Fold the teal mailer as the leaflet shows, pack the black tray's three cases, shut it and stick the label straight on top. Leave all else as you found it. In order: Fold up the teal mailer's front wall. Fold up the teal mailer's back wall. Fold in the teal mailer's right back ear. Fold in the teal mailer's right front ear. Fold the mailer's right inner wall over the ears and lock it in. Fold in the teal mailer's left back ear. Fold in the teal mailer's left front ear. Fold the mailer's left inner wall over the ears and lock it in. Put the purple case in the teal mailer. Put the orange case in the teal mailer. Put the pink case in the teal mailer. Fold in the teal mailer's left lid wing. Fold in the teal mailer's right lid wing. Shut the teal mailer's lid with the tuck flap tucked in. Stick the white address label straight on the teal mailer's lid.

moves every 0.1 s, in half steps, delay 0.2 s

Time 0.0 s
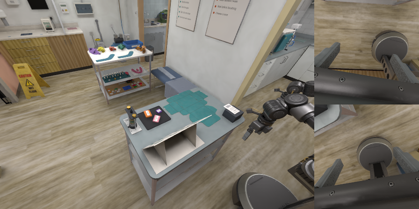C541 R730669429500600500593500536110e795594395 L642659364500600500593500536110e662596303

hold
R500498500 L500498500
R500492500e500492500 L500490500e500492500
R500482500e500482500 L500482500e500482500
R502472500e500470500 L500472500e500470500
R502464500e500462500 L502464500e498462500
R502454500e500454500 L502454500e500454500
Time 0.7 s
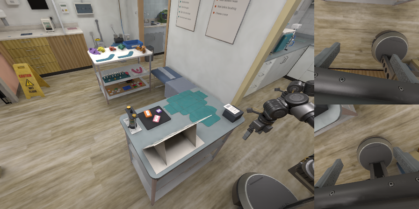C541 R730667429500600500593500536110e795592395 L642657364500600500593500536110e662594303

R500446500e500450498 L500446500e504450502
R500442500e500450496 L500442500e508446504
R500444500e500452498 L500442500e506448502
R500450500e500452500 L502450500e502452500
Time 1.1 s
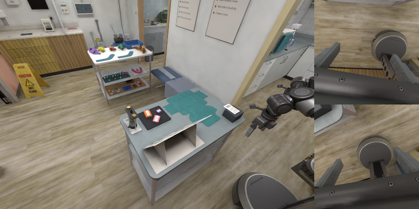C541 R730658429500600500593500536110e795582395 L642648364500600500593500536110e663583303

R500452500e500454500 L500454500e498454500
R500452500e500454500 L500454500e500454500
R500452500e500454500 L500452500e500454500
R500454500e500454500 L502452498e500454500
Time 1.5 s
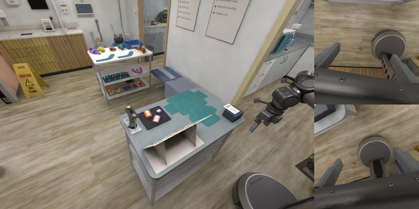C541 R730648429500600500593500536110e795573395 L642638364500600500593500536110e663574304

R500456500e500454500 L502456500e498454498
R500454500e500452500 L500454500e500454500
R500454500e500452500 L500454500e500452500
R502450500e500452500 L500450500e502452500
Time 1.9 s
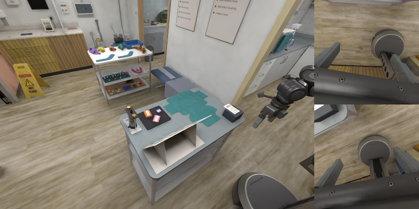C541 R730640429500600500593500536110e795566395 L642630363500600500593500536110e663568303

R502452500e500452500 L500452500e500454500
R500454500e500454502 L500454500e498454500
R500454500e500454500 L500454500e500454500
R500454500e500454500 L500454500e500454500
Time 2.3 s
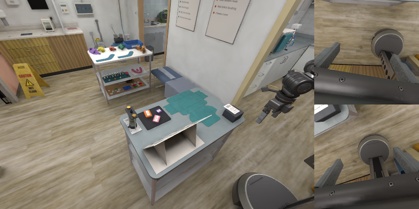C541 R730630429500600500593500536110e796555395 L642620364500600500593500536110e663556304

R500452500e500454500 L500452500e502454500
R502456500e500454500 L502456500e498454498
R500456500e500452500 L502454500e498454498
R500452500e500452500 L500452500e500452500
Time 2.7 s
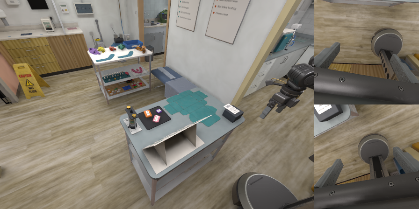C541 R730622429500600500593500536110e795548395 L642612364500600500593500536110e663550304

R500452500e500452500 L500452500e500452500
R502452500e500452500 L500452500e500452500
R502452500e500452500 L502452500e500452500
R500452500e500452500 L500452500e500452500
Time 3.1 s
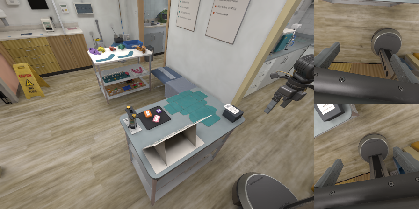C541 R730613429500600500593500536110e795539395 L642603364500600500593500536110e663541303

R500454500e500454502 L500454500e500454500
R500456500e500454502 L500456500e498454498
R500460500e500454504 L500460500e494458496
R500468500e500458504 L500468500e490464496
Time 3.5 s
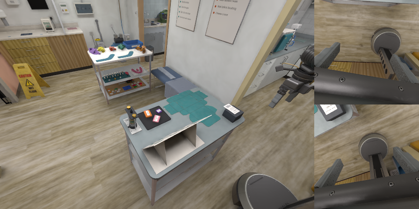C541 R730604429500600500593500536110e795530395 L642594364500600500593500536110e663531303

R502478500e500472502 L500478500e492474496
L500488500e498488498
R500496500
hold
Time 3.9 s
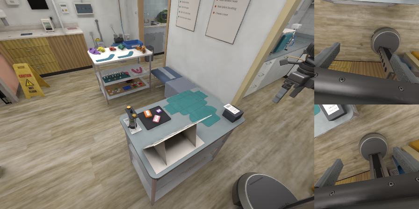C541 R730597429500600500593500536110e795522395 L642588364500600500593500536110e662524303

hold
hold
hold
B500500504
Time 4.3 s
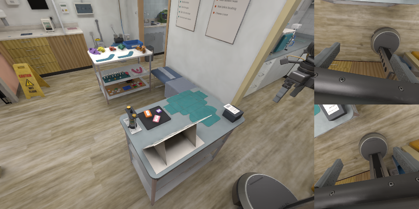C541 R730597429500600500593500536110e795522395 L642587364500600500593500536110e662524303

B500500511
B500500519
B500500525
L500500496 B500500532
B500500538
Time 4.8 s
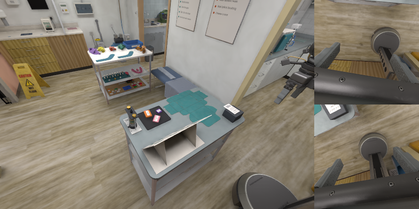C541 R727597428500600500592500539110e793522396 L641587360500600500592500539110e663524300

B500500544
R500500498 L500498498 B500500550
B500500556
B500500562
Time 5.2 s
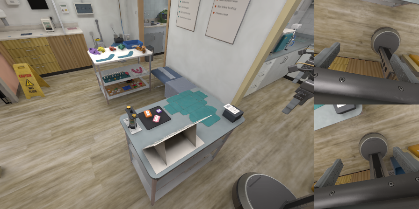C541 R715597421500600500587500550110e783522397 L638587343500600500587500550110e667524284

R498498498 B500500566
B500500570
L502500498 B500500574
B500500578
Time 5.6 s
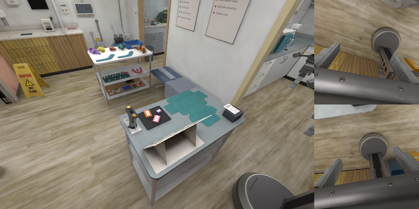C541 R700597410500600500578500563110e773522397 L637587321500600500578500563110e674524269

B500500582
B500500584
B500500586
B500500588
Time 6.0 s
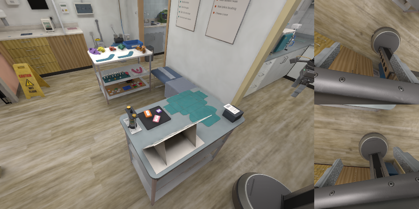C541 R681597388500600500559500580110e753522393 L643587285500600500559500581110e694524242

B500500589
B500500589
B500500589
R502500500 B500500589
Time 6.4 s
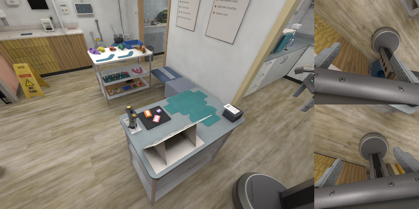C541 R669597362500600500537500593110e736522385 L657587253500600500537500593110e718524224

B500500586
B500500584
B500500582
B500500580
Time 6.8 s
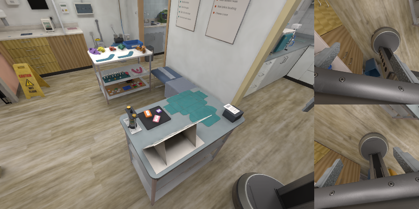C541 R663597333500600500513500599110e723522373 L679587225500600500512500599110e746524212

B500500577
B500500573
B500500567
B500500562
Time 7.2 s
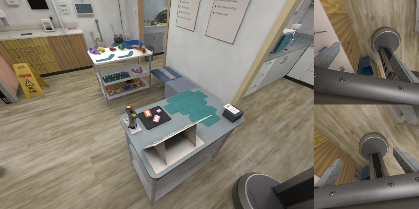C541 R664597310500600500492500600110e715522363 L702587207500600500492500600110e766524208

B500500557
L498498502 B500500553
B500500547
R500500502 B500500540
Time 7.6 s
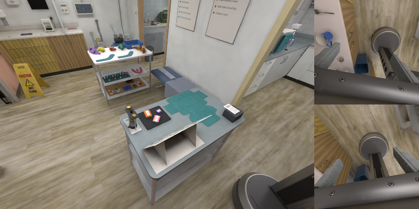C541 R669597289500600500474500597110e710522351 L725587195500600500474500597110e787524208

B500500534
R498500504 L498500502 B500500528
B500500521
L498500502 B500500513
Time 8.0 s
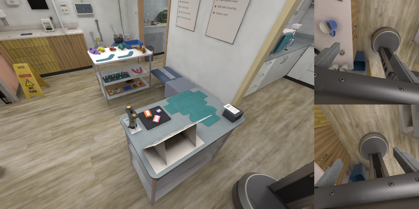C541 R674597276500600500462500593110e707522342 L741587190500600500462500593110e801524211

R498498502 L496500502 B500500507
B502500502
B505500500
B510500499
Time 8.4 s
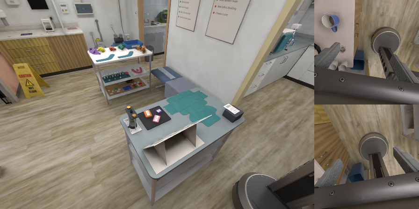C541 R676597272500600500458500591110e706522339 L747587188500600500458500591110e806524212

B516500499
B522500499
B526500499
B531500499
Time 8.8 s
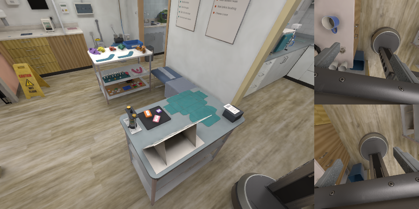C541 R673597271500600500458500591110e703522338 L744587187500600500458500591110e803524210

B536500500
B541500500
B545500500
L496500498 B549500499
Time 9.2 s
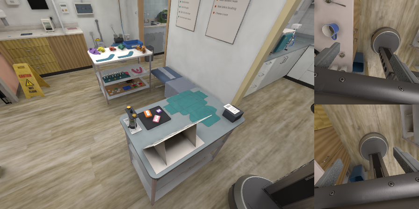C541 R660597265500600500458500591110e687522331 L730587181500600500458500591110e787524203

B553500499
B557500499
R498502500 B560500499
B563500499
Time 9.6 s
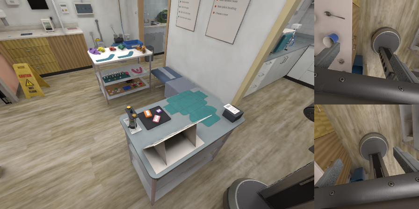C541 R640597256500600500459500591110e668522322 L711587172500600500459500591110e767524194

B566500500
B570500500
B572500499
B574500499
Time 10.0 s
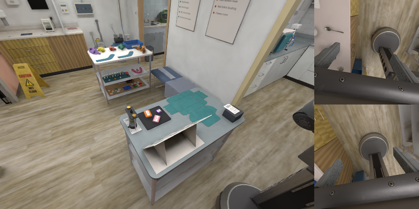C541 R616597245500600500459500591110e643522311 L686587161500600500459500591110e742524183

B574500499
B577500499
B577500499
B578500499
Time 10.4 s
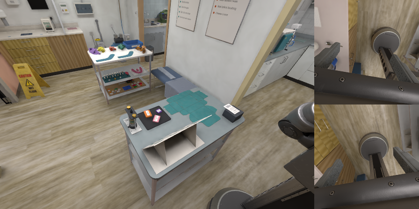C541 R587597233500600500459500591110e614522298 L657587148500600500459500591110e713524170

B579500499
B578500499
B578500499
B577500499
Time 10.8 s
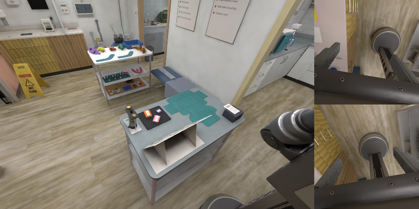C541 R557597219500600500459500591110e584522285 L627587135500600500459500591110e683524156

B575500499
B574500499
B573500499
B572500500
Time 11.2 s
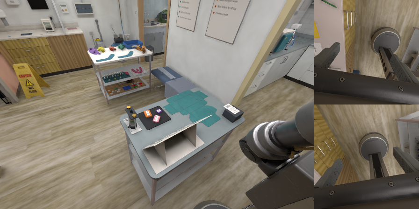C541 R528597207500600500459500591110e555522272 L598587122500600500459500591110e654524143

B568500500
B565500499
B562500499
B559500499
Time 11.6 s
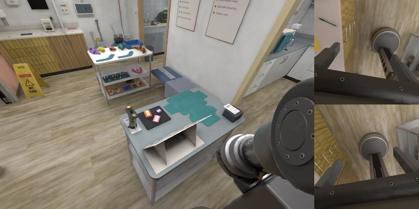C541 R501598195500600500460500591110e529522261 L570587110500600500459500591110e627524132

B555500499
B551500499
B548500500
B543500500
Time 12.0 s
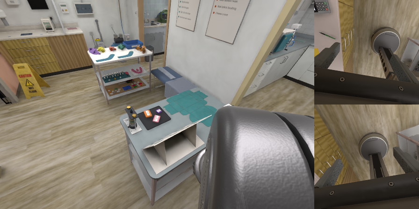C541 R481597186500600500460500592110e512522253 L551587102500600500460500591110e610524124

B538500500
B534500499
B530500500
B524500500
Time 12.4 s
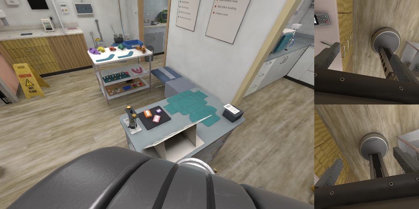C541 R463597178500600500460500592110e493522245 L532587094500600500460500592110e590524115

B519500500
B514500500
B509500500
hold
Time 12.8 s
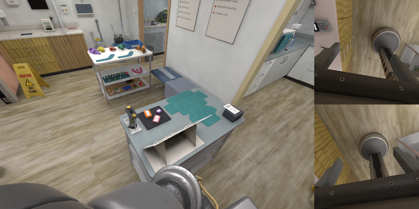C541 R454598175500600500460500592110e486522242 L523587090500600500460500592110e584524113

hold
hold
B502500498
B506500493
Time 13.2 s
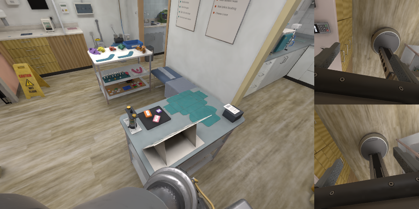C541 R452597174500600500460500592110e484522241 L522587089500600500460500592110e582524112

B511500486
B517500478
L492500500 B524499470
R494502502 B530499462
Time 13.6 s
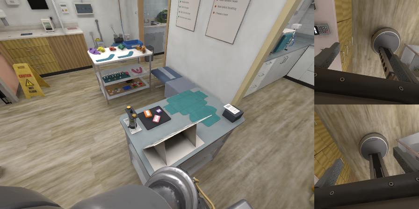C541 R449597176500600500462500593110e481522242 L516587089500600500462500593110e574524109

B536499455
B541498450
L496500502 B546498442
B550497437
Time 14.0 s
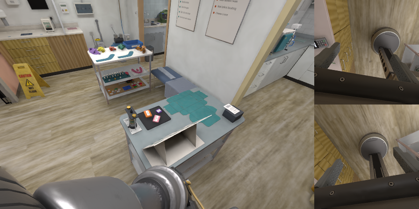C541 R431597183500600500473500596110e470522246 L488587090500600500473500596110e545524103

R496500504 L494500504 B554497432
B558496427
B561495424
B564495421
